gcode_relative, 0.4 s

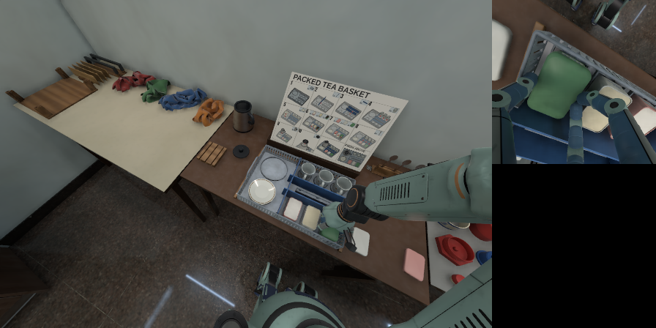R 303 46 54, 2 1 -100, -1 100 1, 41, tips 0 -62 149, 8 8 147, -8 8 147. Base. Head 28 58. Camera 34 243 698, 47 25 -85, 48 -88 0

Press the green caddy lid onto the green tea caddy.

G91 G1 X0.3 Y-0.3 Z-6.4 A0.0 B0.0 C0.0 S25.6
